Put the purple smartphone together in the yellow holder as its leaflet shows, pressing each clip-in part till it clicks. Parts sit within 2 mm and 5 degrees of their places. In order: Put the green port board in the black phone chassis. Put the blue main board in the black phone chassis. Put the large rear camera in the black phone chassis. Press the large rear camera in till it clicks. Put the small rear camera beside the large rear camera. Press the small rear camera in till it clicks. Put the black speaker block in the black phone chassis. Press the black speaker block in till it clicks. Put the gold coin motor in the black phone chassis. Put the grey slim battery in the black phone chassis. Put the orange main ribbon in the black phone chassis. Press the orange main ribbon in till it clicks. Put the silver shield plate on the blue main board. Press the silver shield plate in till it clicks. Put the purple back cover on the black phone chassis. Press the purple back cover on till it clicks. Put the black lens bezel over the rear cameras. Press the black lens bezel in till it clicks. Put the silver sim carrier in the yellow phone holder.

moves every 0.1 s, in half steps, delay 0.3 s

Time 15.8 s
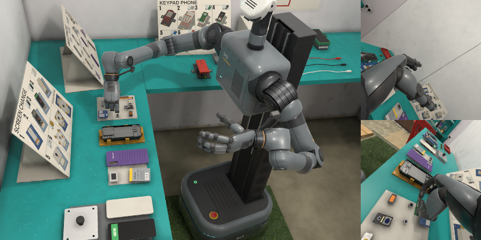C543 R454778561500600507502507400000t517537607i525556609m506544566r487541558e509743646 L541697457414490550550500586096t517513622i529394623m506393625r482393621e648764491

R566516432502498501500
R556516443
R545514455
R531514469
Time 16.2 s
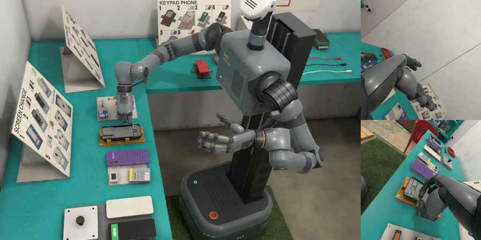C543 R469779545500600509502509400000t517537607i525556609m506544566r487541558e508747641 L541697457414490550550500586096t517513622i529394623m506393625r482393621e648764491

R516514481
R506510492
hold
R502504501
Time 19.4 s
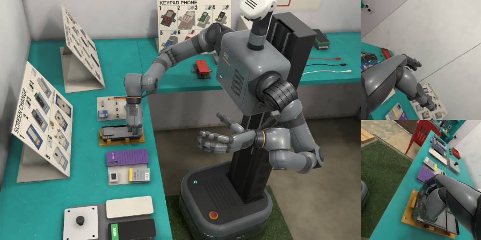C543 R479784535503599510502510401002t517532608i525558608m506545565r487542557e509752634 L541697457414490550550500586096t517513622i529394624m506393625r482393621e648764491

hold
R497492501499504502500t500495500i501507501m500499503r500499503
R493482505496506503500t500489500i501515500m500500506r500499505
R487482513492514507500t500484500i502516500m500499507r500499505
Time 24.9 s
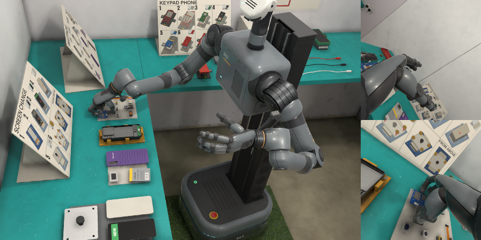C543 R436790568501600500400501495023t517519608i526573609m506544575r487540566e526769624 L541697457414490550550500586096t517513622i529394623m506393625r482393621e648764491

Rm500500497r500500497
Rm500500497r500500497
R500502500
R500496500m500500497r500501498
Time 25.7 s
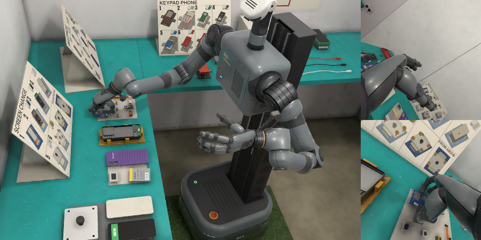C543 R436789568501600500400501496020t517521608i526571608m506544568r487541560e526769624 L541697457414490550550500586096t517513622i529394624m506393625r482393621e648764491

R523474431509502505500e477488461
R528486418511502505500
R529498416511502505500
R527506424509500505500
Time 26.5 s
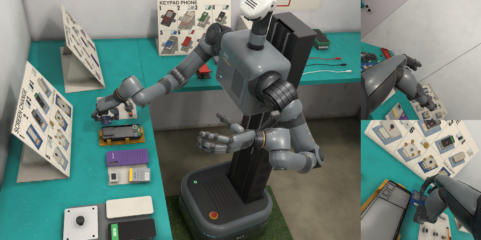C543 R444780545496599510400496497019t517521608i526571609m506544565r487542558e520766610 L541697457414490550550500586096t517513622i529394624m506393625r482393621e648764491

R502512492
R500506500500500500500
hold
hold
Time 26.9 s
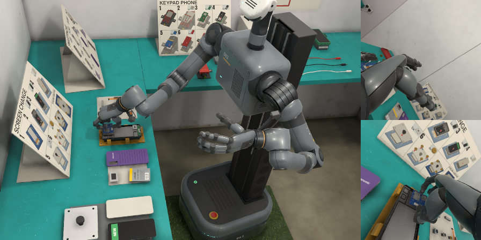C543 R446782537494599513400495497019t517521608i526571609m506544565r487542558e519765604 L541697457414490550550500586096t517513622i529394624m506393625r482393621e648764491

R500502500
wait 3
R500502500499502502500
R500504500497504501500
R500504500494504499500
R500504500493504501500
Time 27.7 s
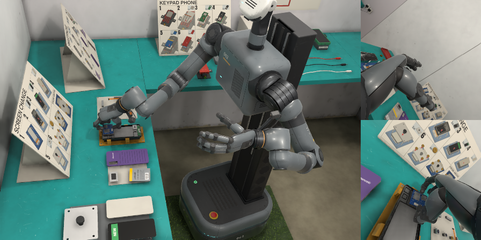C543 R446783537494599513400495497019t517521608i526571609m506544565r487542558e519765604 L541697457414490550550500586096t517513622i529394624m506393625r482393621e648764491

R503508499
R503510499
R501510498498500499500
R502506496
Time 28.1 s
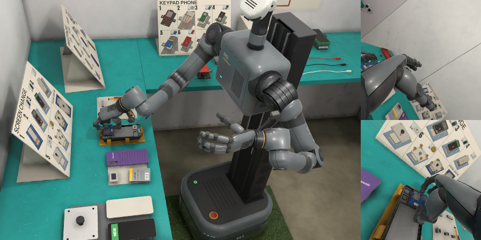C543 R446783537494599510400494500019t517521608i526571609m506544565r487542558e520766604 L541697457414490550550500586096t517513622i529394624m506393625r482393621e648764491

hold
hold
hold
hold
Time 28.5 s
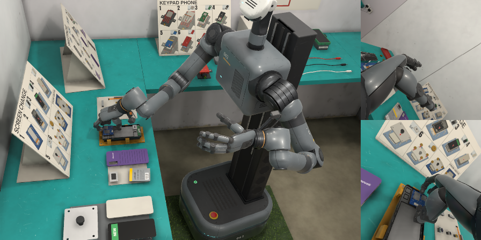C543 R447784537494599509400494500019t517521608i526570608m506544565r487542558e521766605 L541697457414490550550500586096t517513622i529394624m506393625r482393621e648764491

Rt501502499i500498499m500500502r500499502
Rt501498500i500502500m500500506r500499505
Rt501496500i501505500m500501507r500498507
Rm500500506r500499506
Rt500496500i500505500m500500505r500499504
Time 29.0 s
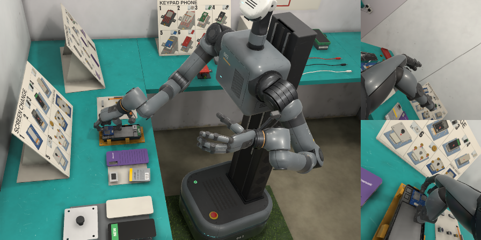C543 R447784537494599509400494500019t516521608i526571609m506544565r487542559e521766604 L541697457414490550550500586096t517513622i529394623m506393625r482393621e648764491

Ri500501500r500500502
hold
hold
R503494499500498500500t500501500
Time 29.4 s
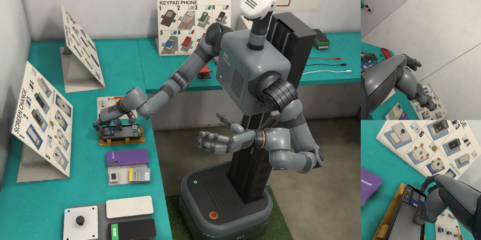C543 R447784537494599509400494500025t517518607i527575609m506544573r487540566e521766604 L541697457414490550550500586096t517513622i529394624m506393625r482393621e648764491

R507484499499494502500
R512484499497484505500
R518490500498474508500e503506535
R522496500498470508500
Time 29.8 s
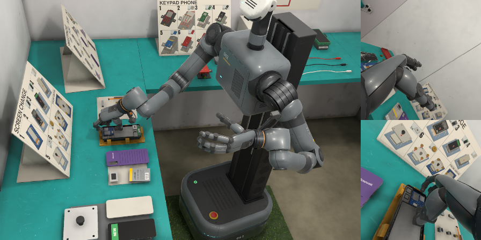C543 R447783536494599508400494499026t517517607i527575609m506544575r487540567e521766605 L541697457414490550550500586096t517513622i529394624m506393625r482393621e648764491

R524498497495468509500
R526498497495466509500
R526498497495464509500
R526500497495466509500
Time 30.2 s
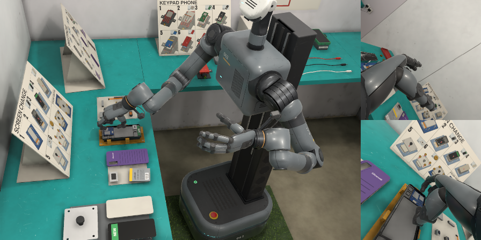C543 R451781536487599505403488480026t517517607i527575609m506544575r487540567e522768611 L541697457414490550550500586096t517513622i529394623m506393625r482393621e648764491

R525500499495466509500
R526498497495466509500
R526498497498466508500
R525500499499464506500
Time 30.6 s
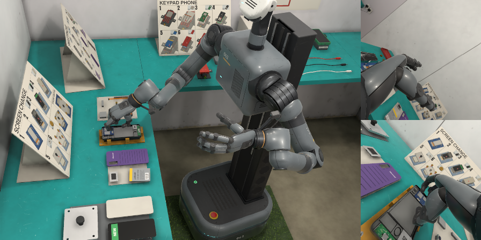C543 R457780535479598497412480456026t517517607i527575609m506544575r487540567e526769621 L541697457414490550550500586096t517513622i529394624m506393625r482393621e648764491

R523500498501464503500
R523502498504466497500
R521502497506466496500e474472529
R521504495510466494500
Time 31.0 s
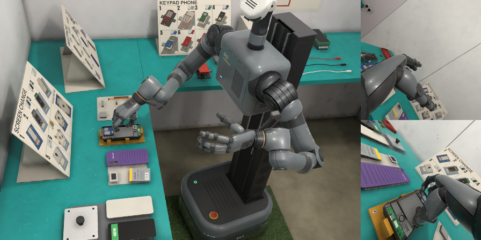C543 R462779534475596490428475435026t517517607i527575609m506544575r487540567e528768631 L541697457414490550550500586096t517513622i529394623m506393625r482393621e648764491

R521506495512466490500
R520504496512468490500
R520504496513468488500
R522504496514468489500
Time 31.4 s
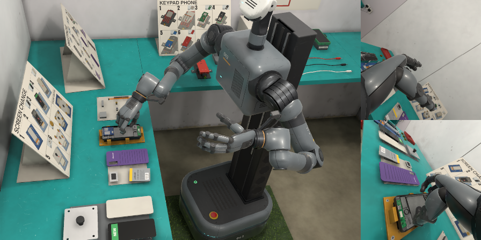C543 R467779533481598490447481417026t517517607i527575609m506544575r487540567e523763637 L541697457414490550550500586096t517513622i529394624m506393625r482393621e648764491

R521504495514468489500
R521506495514468489500
R521506495513470488500
R518504496512472490500
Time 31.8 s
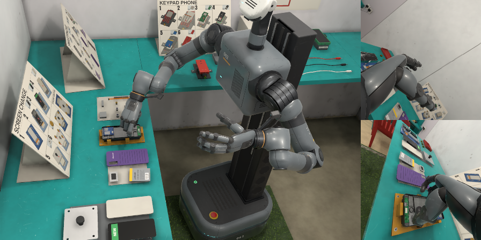C543 R472780532490599496468493405026t517517607i527575609m506544575r487540567e516757638 L541697457414490550550500586096t517513622i529394624m506393625r482393621e648764491

R516504495511474492500
R513506496511478492500
R513508497507484495500
R507512499504490496500
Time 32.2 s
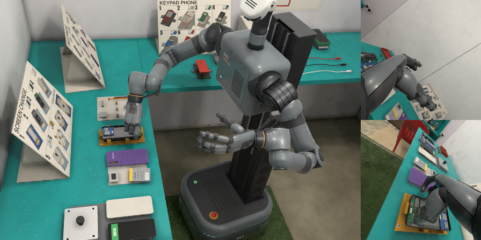C543 R477781532498600504490504401026t517517607i527575609m506544575r487540567e510752635 L541697457414490550550500586096t517513622i529394623m506393625r482393621e648764491

R503514499
R500510500500498500500
R500506500
hold
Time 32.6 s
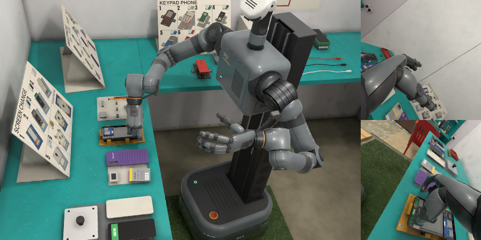C543 R479782531501600509502509400026t517517607i527575609m506544575r487540567e507751632 L541697457414490550550500586096t517513622i529394624m506393625r482393621e648764491

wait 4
R500510500
R500516500
R501512498
R501506494
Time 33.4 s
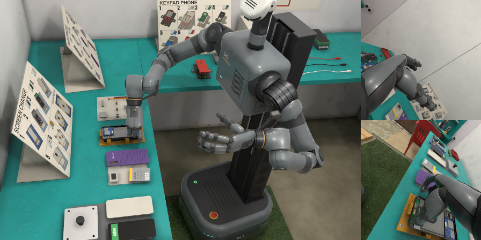C543 R479783531501600509502509400026t517517607i527575609m506544575r487540567e507751632 L541697457414490550550500586096t517513622i529394624m506393625r482393621e648764491

R502504492
R501502494
R502502496
hold
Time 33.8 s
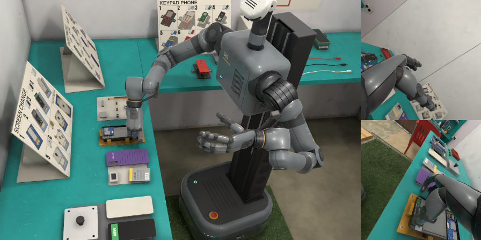C543 R479785530501600509502509400026t517517607i527575609m506544575r487540567e508751632 L541697457414490550550500586096t517513622i529394624m506393625r482393621e648764491

R502502501
R500502504
R499498506
R499494506
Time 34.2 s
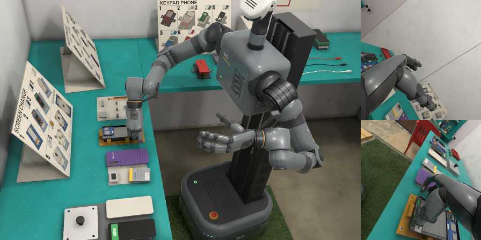C543 R479785530501600509502509400026t517517608i527575609m506544575r487540567e508751631 L541697458414490550550500586096t517513622i529394624m506393625r482393621e648764491

R500496504
R499498502
hold
hold
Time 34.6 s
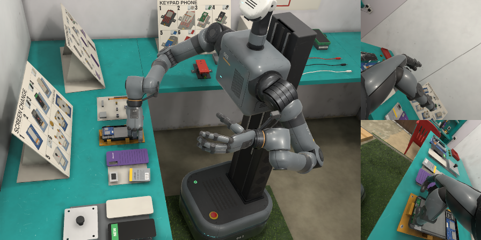C543 R479784531501600509502509400026t517517607i527575609m506544575r487540567e508751632 L541697457414490550550500586096t517513622i529394623m506393625r482393621e648764491

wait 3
R499494502500502500500t500505500i499495500
R496484504497506501500t500511500i499489500
R492482512494516504500t500511500i499488500
R487490521493524505500t500509500i499495500
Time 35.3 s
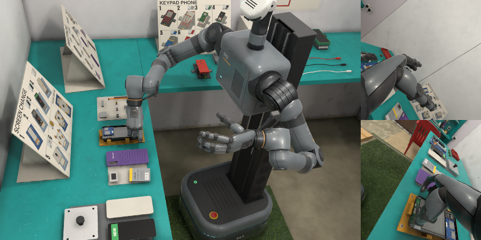C543 R479784531501600509502509400026t517517607i527575609m506544575r487540567e508751632 L541697457414490550550500586096t517513622i529394623m506393625r482393621e648764491

R485494526492528507500i499496500
R482496527489532508500t500495500m500500499r500500499
R482498527489532508500t500494500i500498500m500499500r500501500
R482498527489532508500t500499500i500499500m500500501r500500501
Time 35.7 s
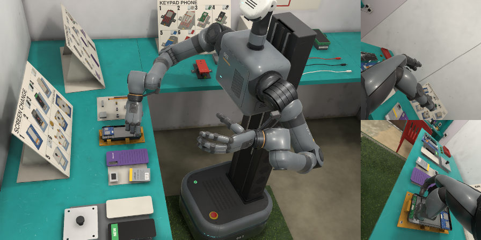C543 R477780534499600505488505401009t517529608i526565609m506544575r487540567e509751636 L541697457414490550550500586096t517513622i529394623m506393625r482393621e648764491

R484498528489532508500t500503500m500500501r500500501
R484498528489534508500t500504500
R482498527489534508500t500500499i500499500
R482498527490532506500t501502499i500496499m500500498r500500498
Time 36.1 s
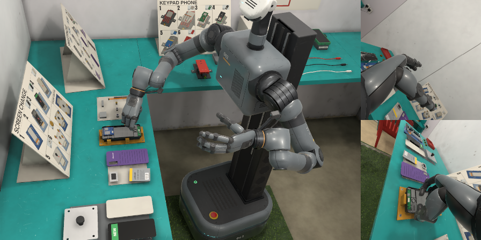C543 R472779540493600498464495407010t517526608i525563609m506544575r487540567e516754643 L541697457414490550550500586096t517513622i529394623m506393625r482393621e648764491

R482500527491534504500t500499500i500499500m500500499r500500499
R480502526494534504500t500502500i500498499m500500499r500500499
R480502526495534502500i500502501m500500501r500500501
R480504526496536498500t500502500
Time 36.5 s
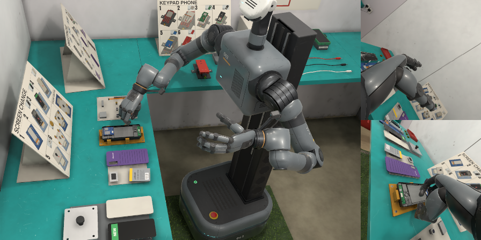C543 R468778546487599492442486420007t518529607i525560608m506544574r487540566e524758647 L541697457414490550550500586096t517513622i529394623m506393625r482393621e648764491

R480506526500536496500
R480506526502534492500i500501500
R478506525500534491500
R478506525501534489500
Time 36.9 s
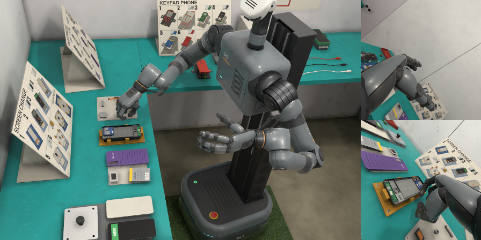C543 R464778552485599493423484439006t517530607i525562609m506544575r487540567e530762646 L541697457414490550550500586096t517513622i529394623m506393625r482393621e648764491

R478508525503534490500
R478508525503534490500
R480508526503532490500
R480506526503532490500
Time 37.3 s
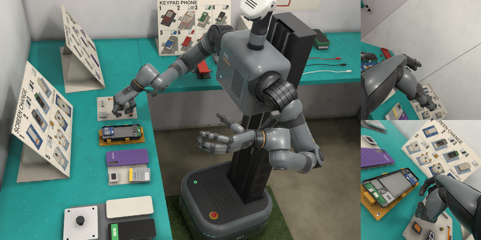C543 R459779557491600496409490460006t517530607i525562609m506544575r487540567e530765642 L541697457414490550550500586096t517513622i529394624m506393625r482393621e648764491

R481508524501532489500
R482508522503528490500
R485516517502522492500
R489524512500516496500
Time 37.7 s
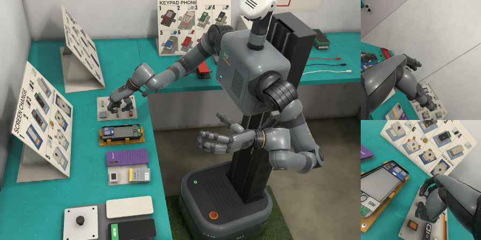C543 R455781563499600499401498484006t517530607i525562609m506544575r487540567e528766638 L541697457414490550550500586096t517513622i529394623m506393625r482393621e648764491

R495524506501508498500
R499520502
hold
hold
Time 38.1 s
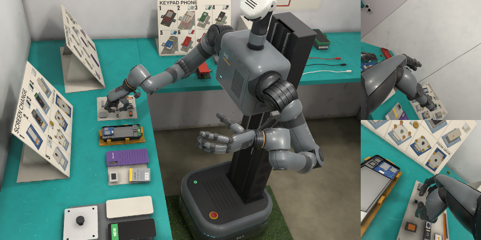C543 R453784567504600499400504500006t517530607i525562609m506544575r487540567e528767634 L541697457414490550550500586096t517513622i529394624m506393625r482393621e648764491

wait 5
R500510500
R500516500500502500500
R500516500
R500512500
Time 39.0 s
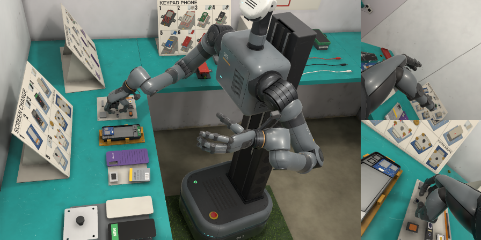C543 R453786567504600500400504500006t517530607i525562609m506544575r487540567e528767634 L541697457414490550550500586096t517513622i529394623m506393625r482393621e648764491

R500508500
hold
hold
Rt500504500i500495500
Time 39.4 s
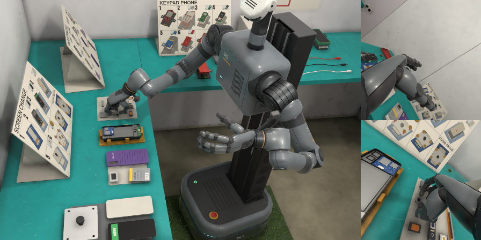C543 R453788567504600500400504501006t517530607i525562609m506544575r487540567e529768634 L541697457414490550550500586096t517513622i529394623m506393625r482393621e648764491

hold
Rt500504500i500495500
Rt500503501i500495500
Rt500498500i500499500
Rt500500499i500498498m500500499r500500499
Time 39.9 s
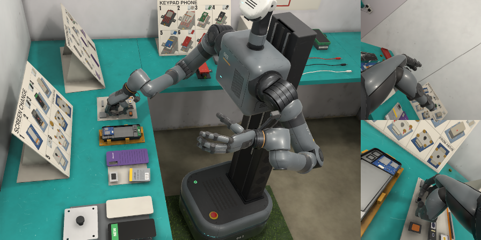C543 R453789567504600500400504501002t517533607i525559609m506544575r487540567e529768634 L541697457414490550550500586096t517513622i529394624m506393625r482393621e648764491

Rt501502498i500497497m500500497r500500497
Rt501504498i500495498
Ri500496499m500500497r500500497
Rm500500497r500500497
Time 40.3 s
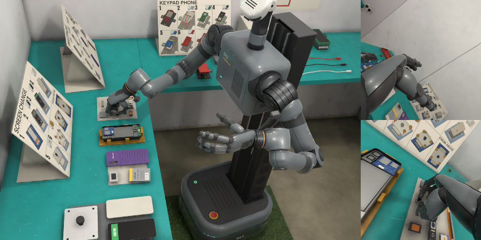C543 R453789567504600500400504500001t517533608i525556609m506544575r487540567e529768634 L541697457414490550550500586096t517513622i529394624m506393625r482393621e648764491

Rm500500497r500500497
Rm500500497r500500497
Rm500500497r500500497
R500498500
